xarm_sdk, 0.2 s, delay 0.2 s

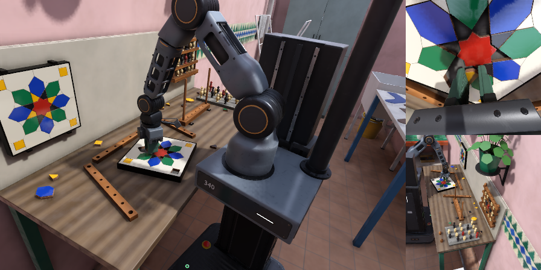R 109 -373 48, 0 0 -100, 33 94 0, 19. Base. Camera 616 210 561, -71 -49 -50, -61 79 10
arm.set_servo_cartesian([108.8, -373.3, 48.4, -179.8, 0.2, 160.5])
arm.set_gripper_position(174)
base.move(0.0, 0.0, 0.0)

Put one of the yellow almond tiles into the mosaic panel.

arm.set_servo_cartesian([110.4, -373.9, 43.1, -179.8, 0.2, 160.6])
arm.set_gripper_position(2)
